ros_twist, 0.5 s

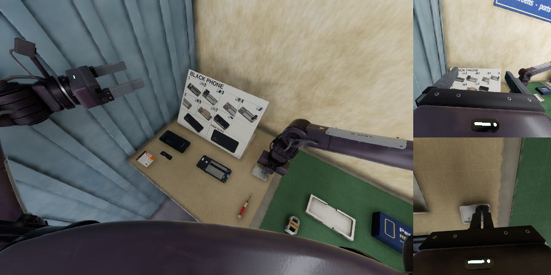R 419 -240 870, 0 0 -100, -47 -88 0, 5. L 460 236 1303, 69 -72 -7, -71 -70 7, 110. Base. Head 5 54. Camera 128 7 1513, 58 5 -81, 9 -100 0

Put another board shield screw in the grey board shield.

right_twist: {linear: {x: 0.000, y: 0.000, z: 0.000}, angular: {x: 0.00, y: 0.00, z: 0.00}}
right_gripper: {position: 0.002}
left_twist: {linear: {x: 0.000, y: 0.000, z: 0.000}, angular: {x: 0.00, y: 0.00, z: 0.00}}
left_gripper: {position: 0.110}
cmd_vel: {linear: {x: 0.000, y: 0.000}, angular: {z: 0.000}}
head: {pan: 0.00, tilt: 0.00}
